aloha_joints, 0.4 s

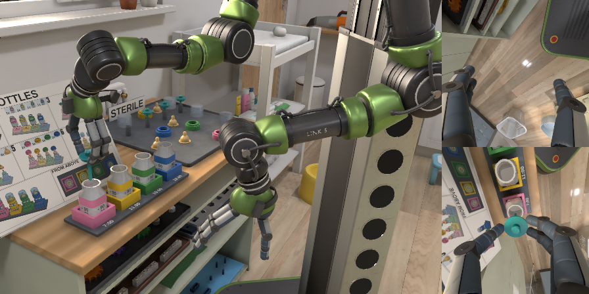R joints -35 22 75 -40 -91 -99, 552 29 182, 0 0 -100, -67 75 0, 36, tips 0 -27 146, 12 25 147, -12 25 147. L joints 0 -29 107 0 -100 0, 258 220 48, 30 0 -95, -95 0 -30, 126, tips 0 75 145, 12 -74 147, -12 -74 147. Torso joints 713. Base. Camera 429 911 592, -18 -89 -41, -98 17 5
[-0.006, -0.512, 1.875, 0.003, -1.752, 0.002, 1.00, 0.000, 0.075, 0.145, 0.012, -0.074, 0.147, -0.012, -0.074, 0.147, -0.619, 0.384, 1.309, -0.693, -1.592, -1.732, 0.28, 0.000, -0.027, 0.146, 0.012, 0.025, 0.147, -0.012, 0.025, 0.147, 0.713, 0.000, 0.000, 0.000]

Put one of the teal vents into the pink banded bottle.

[-0.006, -0.512, 1.875, 0.003, -1.752, 0.002, 1.00, 0.000, 0.075, 0.145, 0.012, -0.074, 0.147, -0.012, -0.074, 0.147, -0.615, 0.384, 1.216, -0.694, -1.519, -1.676, 0.26, 0.000, -0.026, 0.146, 0.012, 0.024, 0.147, -0.012, 0.024, 0.147, 0.713, 0.000, 0.000, 0.000]
